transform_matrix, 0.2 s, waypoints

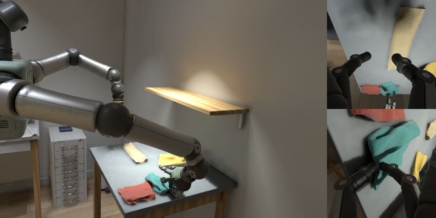R 654 -263 31, -3 71 -71, -3 71 71, 0, tips 0 -15 144, 23 89 140, 0 2 146, -23 79 145. L 552 226 130, 1 -21 -98, 100 2 0, 36, tips 0 28 145, 23 -103 129, 0 -26 146, -23 -102 129. Base. Camera 227 -1034 560, 42 88 -22, 91 -41 7
right matrix: -0.999 -0.026 -0.032 0.654 -0.041 0.707 0.706 -0.263 0.005 0.707 -0.708 0.031; gripper: 0.000; thumb: 0.000 -0.015 0.144; index: 0.023 0.089 0.140; middle: 0.000 0.002 0.146; ring: -0.023 0.079 0.145
left matrix: -0.021 1.000 0.005 0.552 0.978 0.021 -0.206 0.226 -0.206 0.001 -0.979 0.130; gripper: 0.036; thumb: 0.000 0.028 0.145; index: 0.023 -0.103 0.129; middle: 0.000 -0.026 0.146; ring: -0.023 -0.102 0.129
base: 0.000 0.000 0.000

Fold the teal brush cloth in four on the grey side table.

right matrix: -0.998 -0.051 -0.045 0.653 -0.068 0.711 0.700 -0.260 -0.004 0.701 -0.713 0.039; thumb: 0.000 0.009 0.132; middle: 0.000 -0.032 0.120
left matrix: -0.021 1.000 0.005 0.552 0.977 0.021 -0.214 0.226 -0.214 0.001 -0.977 0.130; gripper: 0.034; thumb: 0.000 0.026 0.145; ring: -0.023 -0.102 0.130
